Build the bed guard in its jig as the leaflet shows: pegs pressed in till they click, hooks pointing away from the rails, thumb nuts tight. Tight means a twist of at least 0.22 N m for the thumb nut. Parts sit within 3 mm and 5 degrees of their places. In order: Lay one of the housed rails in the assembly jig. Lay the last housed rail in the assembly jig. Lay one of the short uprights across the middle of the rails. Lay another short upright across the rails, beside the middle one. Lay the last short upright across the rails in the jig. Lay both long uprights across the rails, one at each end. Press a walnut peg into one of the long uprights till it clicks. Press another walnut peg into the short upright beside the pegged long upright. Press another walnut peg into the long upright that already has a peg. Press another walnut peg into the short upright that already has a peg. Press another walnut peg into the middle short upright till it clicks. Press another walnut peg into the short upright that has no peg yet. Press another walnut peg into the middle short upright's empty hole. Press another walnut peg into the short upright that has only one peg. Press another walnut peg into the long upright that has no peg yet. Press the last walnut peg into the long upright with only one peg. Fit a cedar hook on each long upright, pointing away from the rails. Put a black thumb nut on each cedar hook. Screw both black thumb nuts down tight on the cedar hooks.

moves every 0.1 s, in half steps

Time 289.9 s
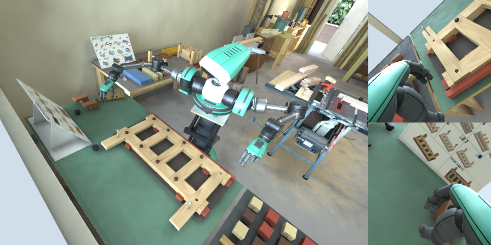C541 R397689508499600499440499420030t515524624i524570625m506570626r490540566l479539559e470649587 L607670390501600497571501570067t515494624i524412625m506412625r490460566l478461560e690630460

R424502587500508500500
R426502587500508502500
R426502587502508502500
R430500585502508500500
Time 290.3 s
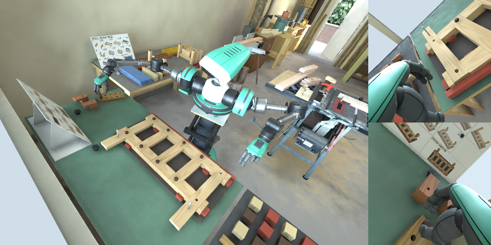C541 R380690528499600499435499424030t515524624i524570625m506570626r490540566l479539559e469649585 L607670390501600497571501570067t515494624i524412625m506412625r490460566l478461560e690630460

R435500575500506500500
R450500558500506502500
R466500539
R485500519
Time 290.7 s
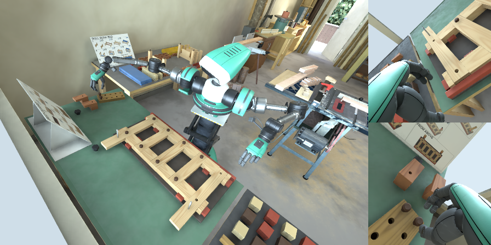C541 R370690539499600499433498426030t515524624i524570625m506570626r490540566l479539559e466649580 L607670390501600497571501570067t515494624i524412625m506412625r490460566l478461560e690630460

hold
hold
R500500500
hold
R500506500
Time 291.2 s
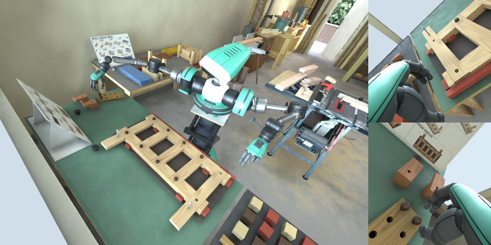C541 R370690539499600499432498426030t515524624i524570625m506570626r490540566l479539559e465649580 L607670390501600497571501570067t515494624i524412625m506412625r490460566l478461560e690630460

R500520500
R498534502
R498540502
R500538500
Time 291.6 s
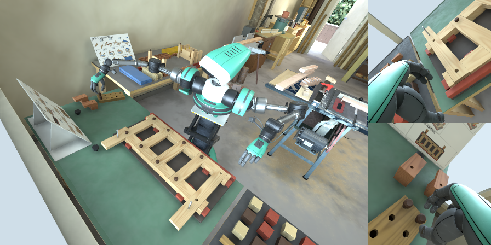C541 R370695539499600499432499426030t515524624i524570625m506570626r490540566l479539559e465649580 L607670390501600497571501570067t515494624i524412625m506412625r490460566l478461560e690630460

R500530500
R500518500
hold
hold
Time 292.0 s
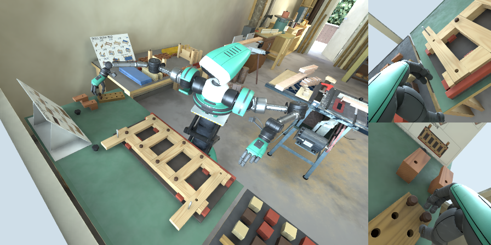C541 R370700539499600499432499426030t515524624i524570625m506570626r490540566l479539559e465650580 L607670390501600497571501570067t515494624i524412625m506412625r490460566l478461560e690630460

hold
Rt500505500i500495500m500494499
Rt500511500i500490500m500488499
Rt500511500i500489500m500489500
Rt500502500i500499500m500499500
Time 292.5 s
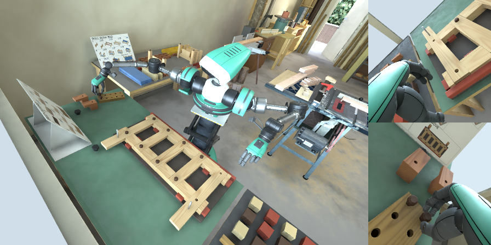C541 R370700539498600499432498426015t515531625i524562626m506561625r490540566l479539559e465650580 L607670390501600497571501570067t515494624i524412625m506412625r490460566l478461560e690630460

Rt501506498i499499499m500499499r500500498l500500499
Rt501512496i499497498m500497497r500500497l500500497
Rt501512496i499495498m500494497l501500497
Rt501512496i499493498m500493497r500500497
